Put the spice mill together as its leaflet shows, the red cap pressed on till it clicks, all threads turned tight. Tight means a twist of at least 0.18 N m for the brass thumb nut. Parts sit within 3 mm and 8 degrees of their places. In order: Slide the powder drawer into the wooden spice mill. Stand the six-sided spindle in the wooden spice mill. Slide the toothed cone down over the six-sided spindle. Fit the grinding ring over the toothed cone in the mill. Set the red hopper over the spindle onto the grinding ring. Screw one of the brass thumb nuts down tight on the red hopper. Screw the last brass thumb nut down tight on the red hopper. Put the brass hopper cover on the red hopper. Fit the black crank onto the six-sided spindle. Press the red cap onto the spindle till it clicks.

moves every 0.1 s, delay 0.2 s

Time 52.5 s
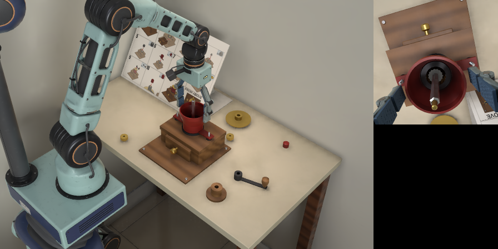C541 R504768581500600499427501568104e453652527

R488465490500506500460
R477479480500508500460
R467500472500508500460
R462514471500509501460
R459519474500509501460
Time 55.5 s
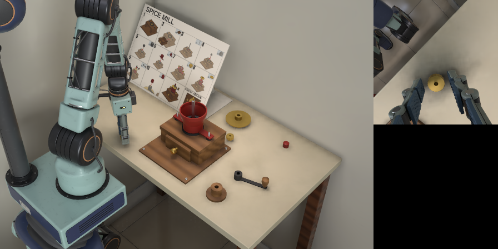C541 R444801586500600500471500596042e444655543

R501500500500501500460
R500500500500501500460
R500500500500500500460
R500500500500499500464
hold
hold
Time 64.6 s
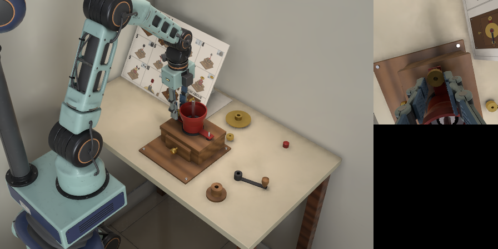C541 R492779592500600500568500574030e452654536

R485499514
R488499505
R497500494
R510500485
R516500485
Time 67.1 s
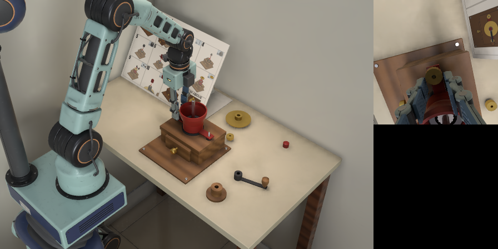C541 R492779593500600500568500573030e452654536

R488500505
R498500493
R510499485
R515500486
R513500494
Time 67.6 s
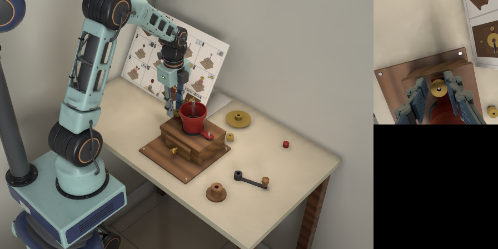C541 R489779593500600500568500574030e451654536

R502500506
R490500516
R486500515
R491500506
R498500499
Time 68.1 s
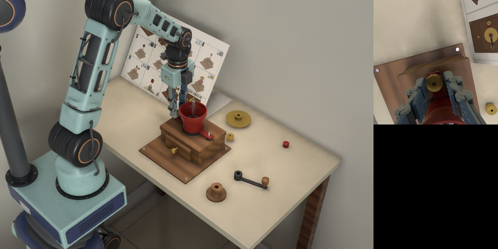C541 R489779595500600499568501573030e452655538

hold
hold
hold
R497500500
R496500498
R504500491
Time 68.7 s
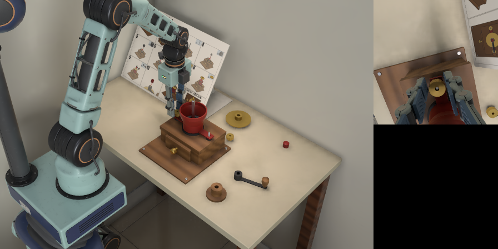C541 R488779595500600500568500573030e451654537

R514500485
R515500489
R509500500
R496500512
R486500516
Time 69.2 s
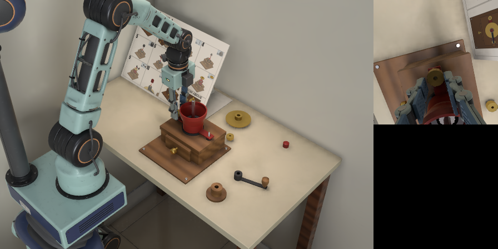C541 R492779592500600500568500574030e452654536

R485500511
R492500500
R504500488
R514499484
R515500489
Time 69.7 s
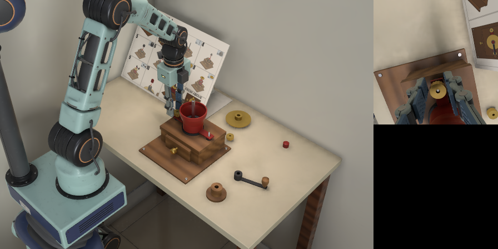C541 R488779595500600500568500574030e451654537

R509500500e507503500
R496500512e503503504
R486500516
R485500511
R492500500
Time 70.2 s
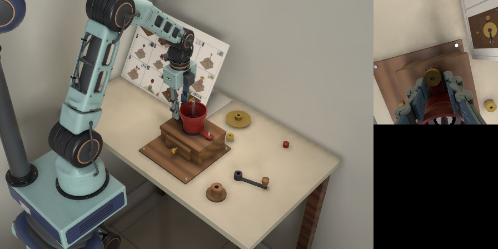C541 R491779594499600500568501573030e452655537

R504499488
R514499484
R514500490
R508501500
R496500511
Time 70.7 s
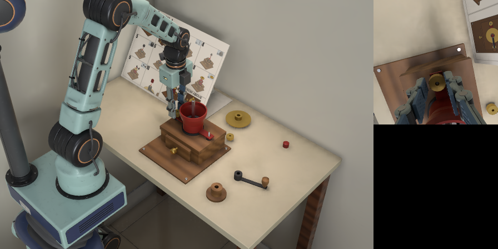C541 R491779592500600500568500574030e452654535

R486500516
R486500510
R492500500
R504500488
R514499484
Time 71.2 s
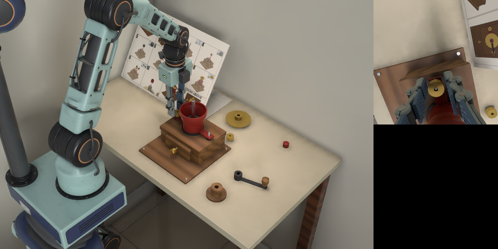C541 R488779596500600500568500574030e451654537

R515500489
R508500500
R496500512
R486500516
R486500511
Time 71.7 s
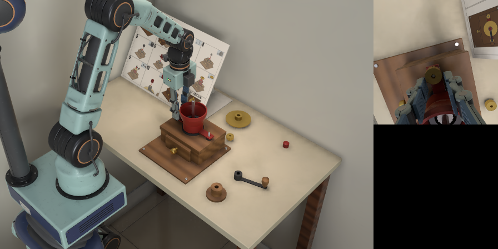C541 R492779592500600500568500573030e452655536

R492500500
R504500488
R514499484
R514500489
R508500500
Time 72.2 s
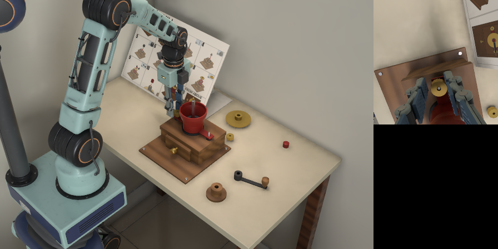C541 R489779593500600500568500574030e451654536

R496500512
R486500517
R488500512
R495500503
R499500498
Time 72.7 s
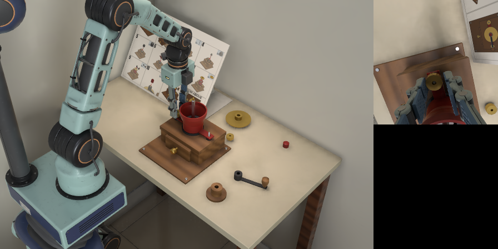C541 R489779595500600499568501574030e451655538

hold
hold
hold
R502500498500483500500
R503500496500466500500
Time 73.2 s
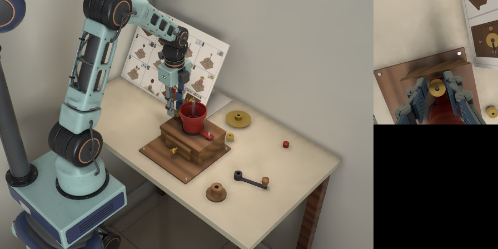C541 R488779595500600500568500573030e451654537

R503500496500460500500
R501500498500462500488
R500500499500476500500
R500500500500491500500
hold
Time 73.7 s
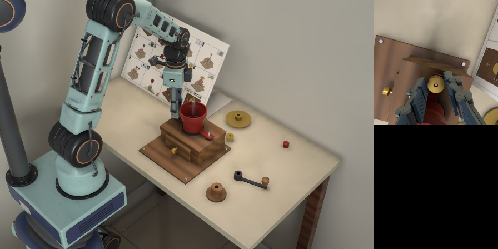C541 R489779594500600500515500599025e453654535

hold
hold
R500500500500504500490
R500500501500520500500e501500501
R500500501500537500500
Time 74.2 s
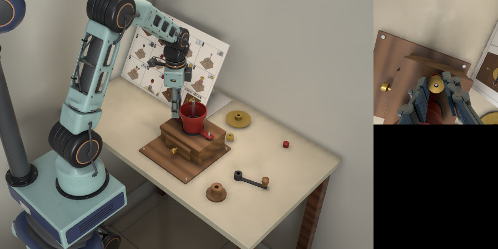C541 R489779594500600500515500599024e453654535

R501500501500545500500
R501500501500548500500
R501500501500548500500
R501499501500545500500
R500499501500528499500
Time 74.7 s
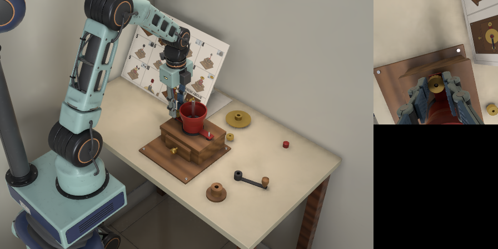C541 R490779594500600500580501559025e451654537

hold
hold
hold
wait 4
R500498500500511500500
R500498500500519500500
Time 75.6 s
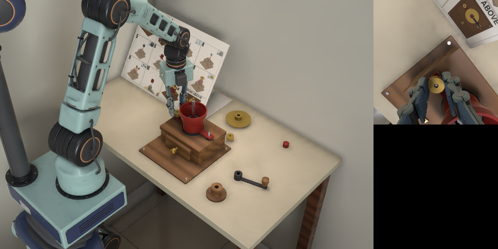C541 R490779594500600500592500539025e450654538

R500499500500514500500
hold
hold
R499499499500501500510
R499499499500501500508
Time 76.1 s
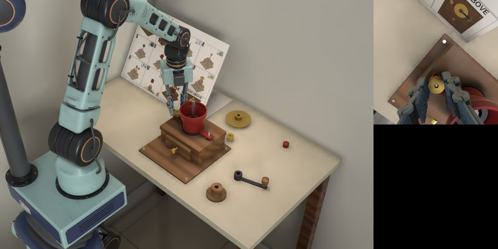C541 R490779595500600500598500522024e449654539

R500499500
hold
hold
hold
hold
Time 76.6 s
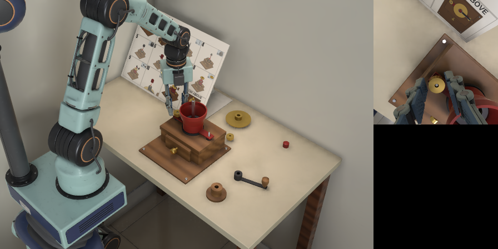C541 R490779595500600500598500521032e449654539

hold
hold
R500501500
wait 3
R499492503
R499482506
R499468505
R501458502500498500500
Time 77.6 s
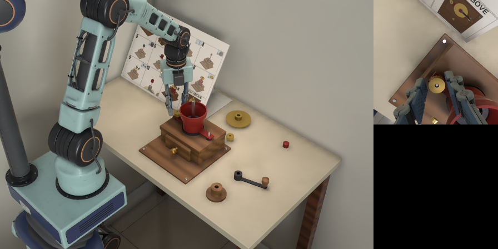C541 R489777595500600500598500521032e448654538

R507457503500488500500
R515465506500478500509
R527483511500471501500
R537499513500468501500
R543507511499467500500
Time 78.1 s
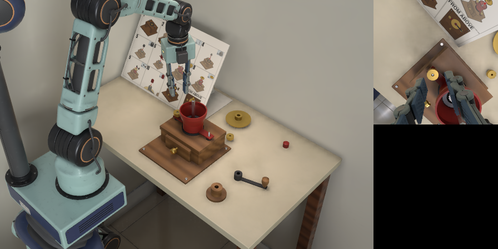C541 R494757598501600500591499542036e447652534

R545507507500466500500
R544506500500466500500
R543506492500467500500e529514499
R540507483500467500500
R537510477501467500500
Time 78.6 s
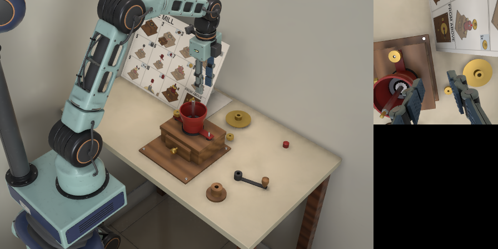C541 R517760602499600499549501587041e464661540

R528520478501467500500
R521531481500466499500
R514539487500466499500
R509542491500467500500
R506542495500468500500
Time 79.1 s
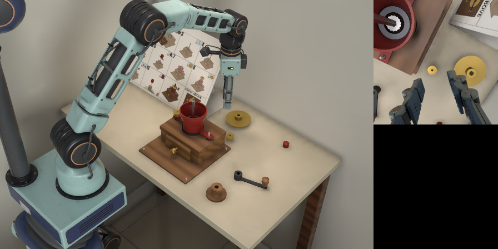C541 R533771591500600500488500599041e475666536

R503541497500469500500
R501532499500476500500
R500521499500485499500
R500510500500492499500
R500502500
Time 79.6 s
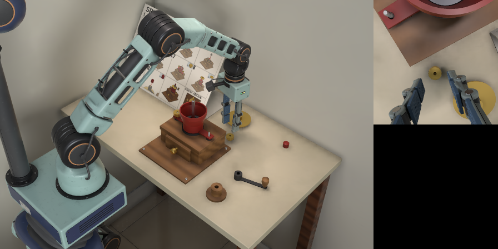C541 R535791589499600500440500580041e484673537

hold
hold
R500506500
R500513499
R500517499
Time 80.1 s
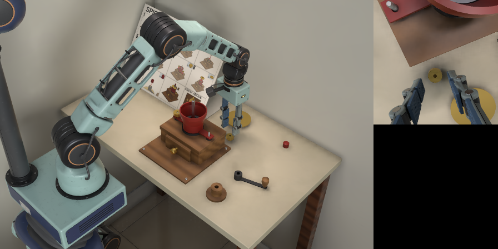C541 R535793589500600500437500577041e484674537

R500517499
R500514500
R500510500
R500505500
hold
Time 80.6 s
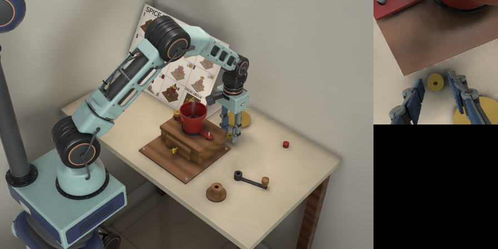C541 R535801589500600500437500577041e487677539

hold
R500499500500500500460
hold
hold
hold
hold
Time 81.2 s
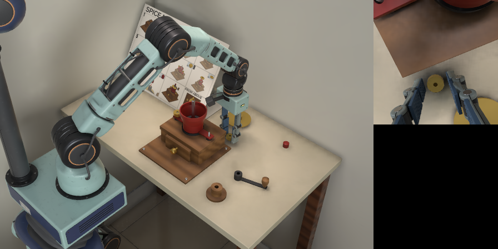C541 R535802589500600500437500577028e487678539

hold
hold
hold
R500491500500496500500
R500481500500490500500
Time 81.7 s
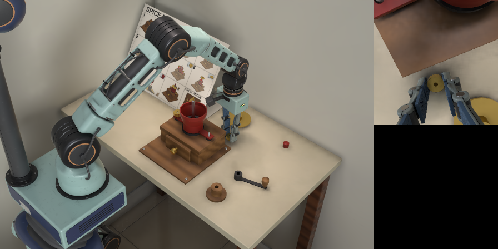C541 R535802589500600500437500577025e487678539

R500473499500481500500
R499469499500472501500e498489483
R498467498500468501500e498489481
R497467497500468501500
R496468496500468501500
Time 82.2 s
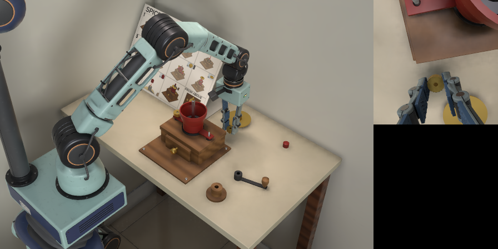C541 R535789589500600500415500552025e485672532

R495468495499468500500
R493469493500467500500
R491470492500468501500
R489471489499468501500
R487473487499468501500
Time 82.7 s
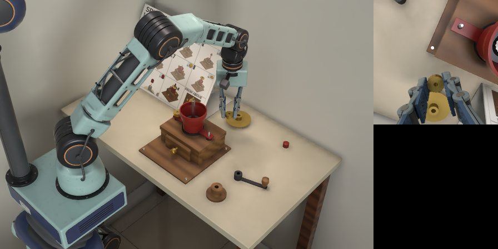C541 R532772586501600500400501494025e480665523

R484477484500468501500
R482481481500468501500
R481485479500468501500
R479490479500467501500e481488480
R481502480500467501500e487492483
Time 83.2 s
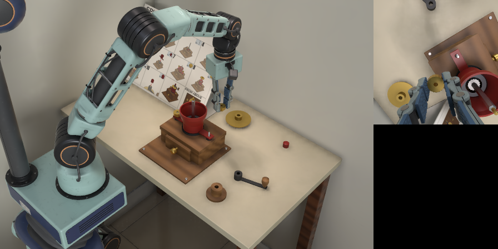C541 R524759577500600500422500438025e470656513

R485513484499469501500e494496488
R491518491499478501500e502501493
R496517497500488500500
R500511500500494500500
hold
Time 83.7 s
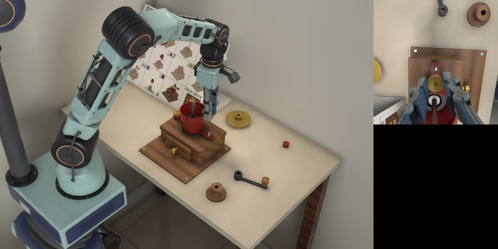C541 R516763569500600500462500408025e467655507

hold
hold
R500507500501501500500
R501516500
R501520500501500500500
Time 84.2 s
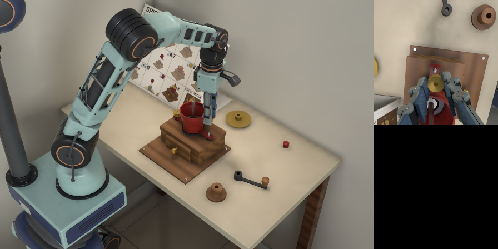C541 R516765569500600500465500406025e468655507

R501520500
R500516500501500499500
R500512500
R500509500
R500508500
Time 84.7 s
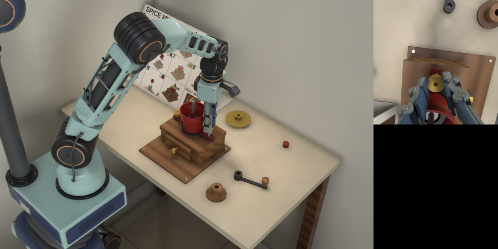C541 R517774569500600501465501407025e473658508

R500508500
R500507500
R500504499
hold
hold
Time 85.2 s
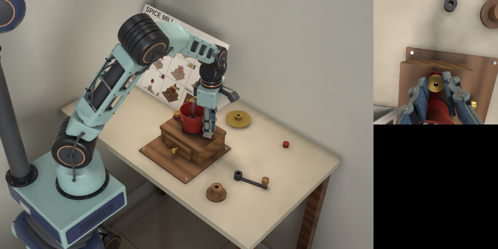C541 R517778569501600502465502407025e474659508

R500501500500516500500
R500501500500532500500
R500501500500539500500
R500501500500539501500
R500501500500539501500
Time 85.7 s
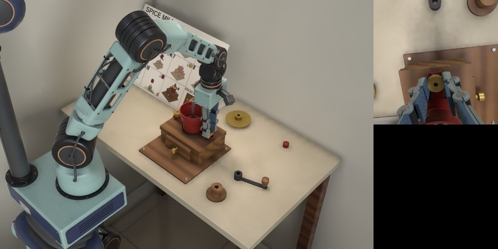C541 R517778569501600502433502426025e472658511

R500501500500537500500
R500501500500523500500
hold
R501501500500501500500
hold
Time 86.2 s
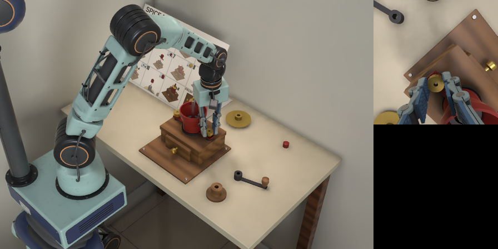C541 R517779569501600501406501467025e469657514

R501501500500500500510
R501501500500500500505
hold
hold
R500500500500497500500
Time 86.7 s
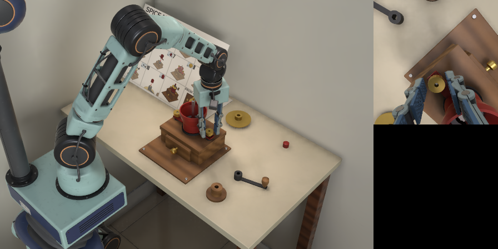C541 R517779569500600501405501467030e470657515

R500500499499486500500
R501499498499474500500
R502499498499469501500
R503500498499470501500
R506501498499481500500e509504493
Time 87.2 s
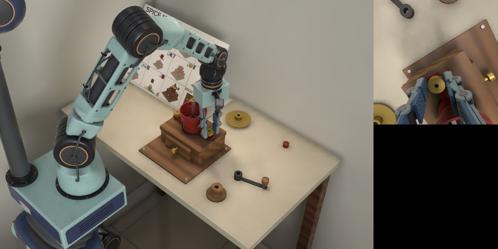C541 R517778568500600500421500439030e471657513

R506500500
R496500507
R487500514
R485500511
R492500500501500500500
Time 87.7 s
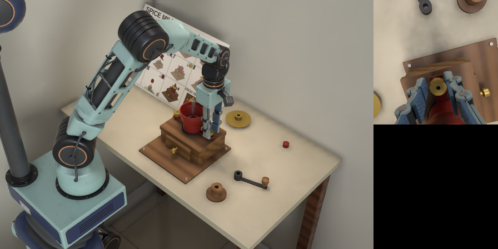C541 R516779570500600499432499427030e473659513

R504500488
R514500484
R514500489
R508500500
R496500512
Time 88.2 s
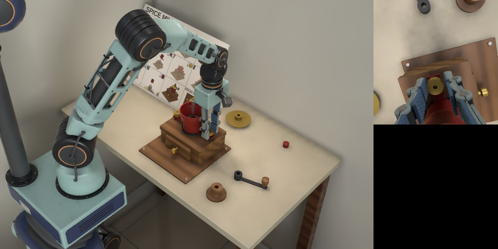C541 R518779567500600500432500426030e473658511

R486500516
R485500510
R492500499
R504500488
R514500484
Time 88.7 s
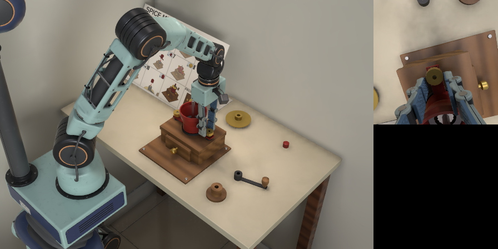C541 R514779571500600500432500426030e472658513

R515500489
R508500500
R496500512
R486500516
R485500510
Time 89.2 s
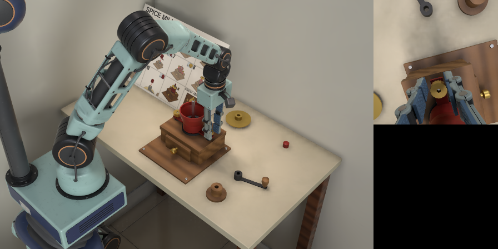C541 R518779569500600500432500427030e474659512

R491500500
R504500488
R514500484
R515500489
R508500500
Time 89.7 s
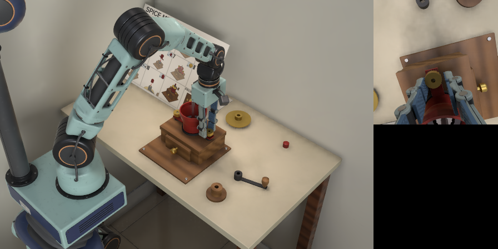C541 R517779568500600500432500426030e472658511

R496500511
R486500516
R485500511
R492500500
R504500487
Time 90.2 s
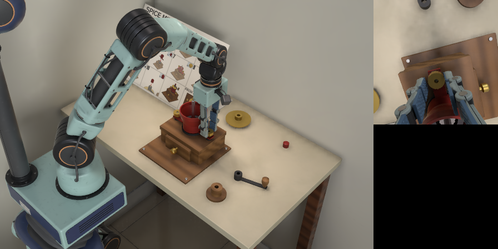C541 R515779571500600500432500426030e472658513

R514500484
R515501489
R509501500
R496500512
R485500516
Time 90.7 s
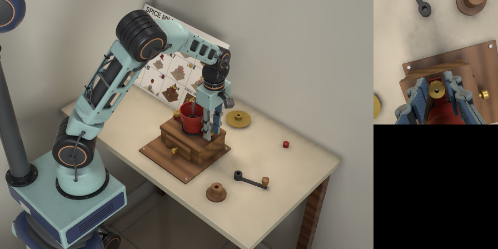C541 R519779568500600500432500427030e474659511

R485499511
R492499499
R504500487
R514500484
R514501489
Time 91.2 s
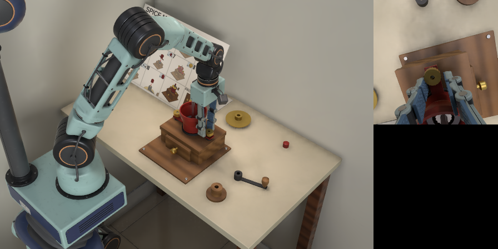C541 R515778570500600500432501426031e471657512

R508501500
R496500512
R486500516
R486500510
R492500499e496497496
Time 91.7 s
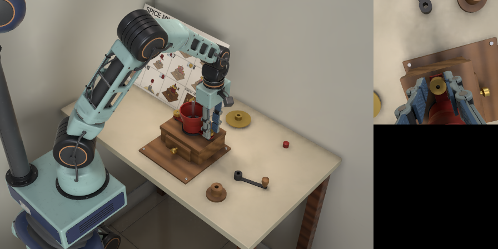C541 R516779570500600500432499426030e473658513

R504499488
R514500484
R514500489
R508500500
R496500511
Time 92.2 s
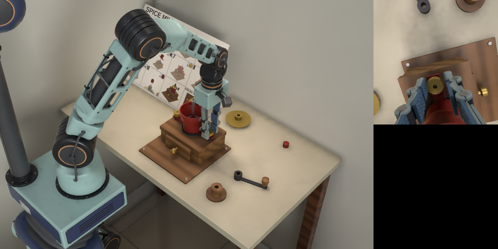C541 R518779567500600500432500426030e473658511

R486500516
R486500510
R492500499
R504500488
R514500484
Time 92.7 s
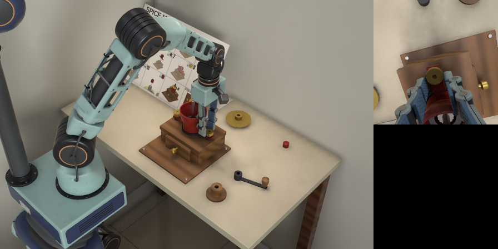C541 R514779571500600500432500426030e472658513

R515500489
R508501500
R496500512
R486500516
R485500510
